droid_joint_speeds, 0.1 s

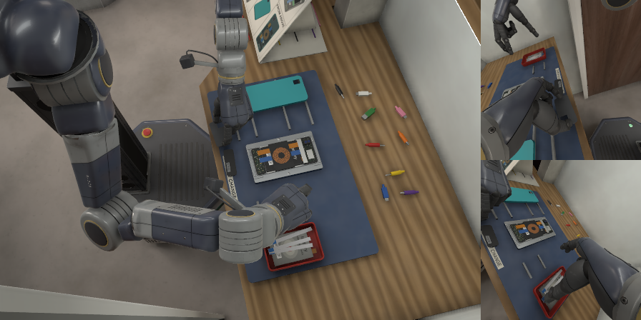R joints 86 38 -56 99 66 -95 -50, 403 -375 118, 0 0 -100, 77 64 0, 96, tips 15 -12 123, 24 105 124, 6 106 125, -10 41 65, -21 39 60. L joints 13 59 -103 95 65 -41 18, 282 -143 41, -30 -9 -95, -29 96 0, 33, tips 15 -14 124, 16 -80 125, 6 -45 62, -10 -43 56, -22 -42 51. Torso joints 647. Base. Camera 342 -577 920, -2 37 -93, 100 -5 -4

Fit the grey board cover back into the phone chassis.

[-0.01, 0.00, 0.00, -0.01, 0.00, 0.00, 0.00, 0.00, 0.000, 0.000, 0.000, 0.000, 0.000, 0.000, 0.000, 0.000, 0.000, 0.000, 0.000, 0.000, 0.000, 0.000, 0.000, -0.19, 0.21, 0.30, -0.40, 0.69, -0.10, -0.60, 0.82, 0.000, 0.000, 0.000, 0.000, 0.000, 0.000, 0.000, 0.000, 0.000, 0.000, 0.000, 0.000, 0.000, 0.000, 0.000, 0.000, 0.000, 0.000, 0.00]
